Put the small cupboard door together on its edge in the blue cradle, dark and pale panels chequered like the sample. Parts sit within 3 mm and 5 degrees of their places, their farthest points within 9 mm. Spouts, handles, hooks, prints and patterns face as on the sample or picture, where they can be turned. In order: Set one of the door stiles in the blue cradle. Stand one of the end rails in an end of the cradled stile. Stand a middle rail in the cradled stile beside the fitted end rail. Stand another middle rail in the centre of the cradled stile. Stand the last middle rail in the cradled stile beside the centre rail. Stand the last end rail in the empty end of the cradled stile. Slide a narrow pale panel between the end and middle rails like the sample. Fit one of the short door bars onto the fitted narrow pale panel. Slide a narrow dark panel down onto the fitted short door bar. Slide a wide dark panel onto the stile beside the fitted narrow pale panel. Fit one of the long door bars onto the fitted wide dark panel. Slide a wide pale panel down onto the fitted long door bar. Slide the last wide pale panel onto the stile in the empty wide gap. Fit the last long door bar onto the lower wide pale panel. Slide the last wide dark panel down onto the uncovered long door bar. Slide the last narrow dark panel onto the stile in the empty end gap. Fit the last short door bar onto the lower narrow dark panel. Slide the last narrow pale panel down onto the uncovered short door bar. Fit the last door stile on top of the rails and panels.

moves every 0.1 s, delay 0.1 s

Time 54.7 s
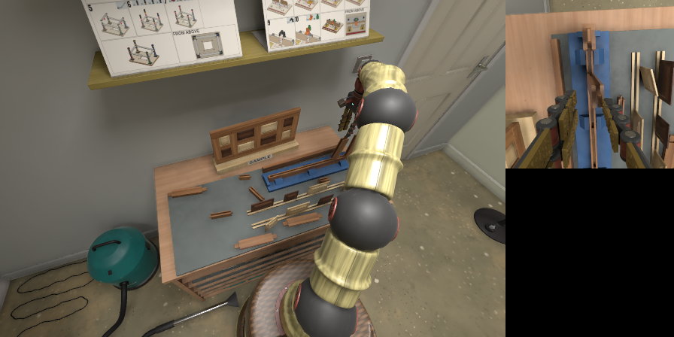C552 R606670436502600501532500405033e569573340

hold
hold
R499501499
R500505499500500501500
R500508498
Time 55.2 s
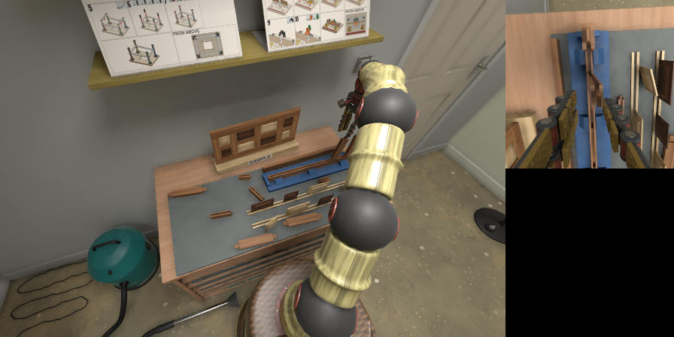C552 R606670436502600501532500405033e569573340

R501508498499500501500
R500507498
R499505499500500501500
R499502498
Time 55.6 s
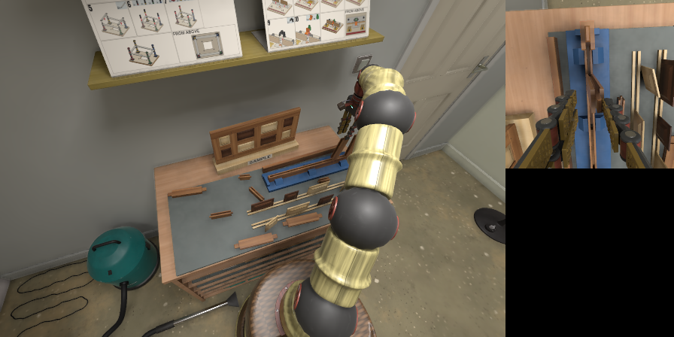C552 R607675436500600500532500405033e570575341

hold
hold
R499498499
hold
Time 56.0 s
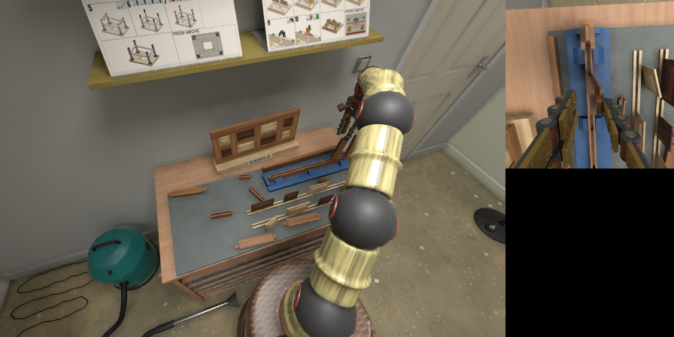C552 R607675436500600500532500405033e571575341

hold
hold
R499498499
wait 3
R500498498500500500468
hold
hold
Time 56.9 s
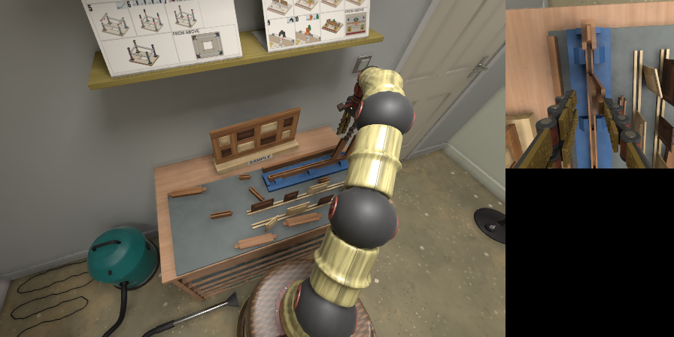C552 R607676436500600500532500405033e571576341

hold
hold
hold
hold
